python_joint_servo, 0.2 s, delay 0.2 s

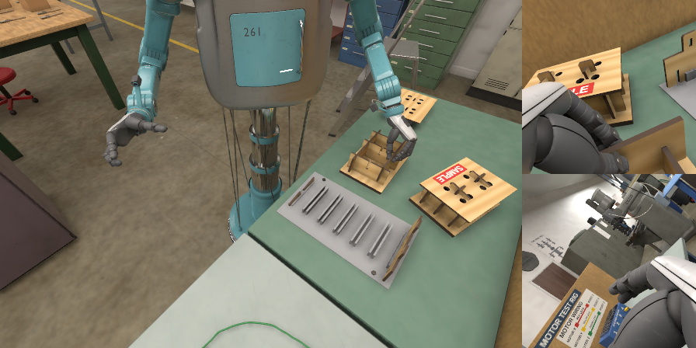R joints -35 24 13 122 22 6 102, 382 -329 1227, 76 63 16, 65 -76 -4, 96, tips 15 -12 123, 21 106 124, 4 106 125. L joints -38 32 7 116 2 -39 74, 291 391 979, 28 -26 -93, -73 -68 -3, 1, tips 15 -39 125, 21 -55 126, 4 -56 125. Torso joints 552. Base. Camera 837 -117 1587, -66 8 -74, 14 99 -2
right.servo_j([-0.602, 0.415, 0.233, 2.138, 0.389, 0.109, 1.783])
right.gripper.move(0.096)
right.move_thumb(0.015, -0.012, 0.123)
right.move_index(0.021, 0.106, 0.124)
right.move_middle(0.004, 0.106, 0.125)
left.servo_j([-0.670, 0.557, 0.126, 2.024, 0.038, -0.684, 1.290])
left.gripper.move(0.001)
left.move_thumb(0.015, -0.039, 0.125)
left.move_index(0.021, -0.055, 0.126)
left.move_middle(0.004, -0.056, 0.125)
torso.move(0.552)
base.move(0.000, 0.000, 0.000)

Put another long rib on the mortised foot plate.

left.servo_j([-0.656, 0.543, 0.114, 1.989, 0.026, -0.660, 1.285])
left.gripper.move(0.000)
left.move_thumb(0.016, -0.051, 0.121)
left.move_index(0.021, -0.047, 0.123)
left.move_middle(0.005, -0.053, 0.124)
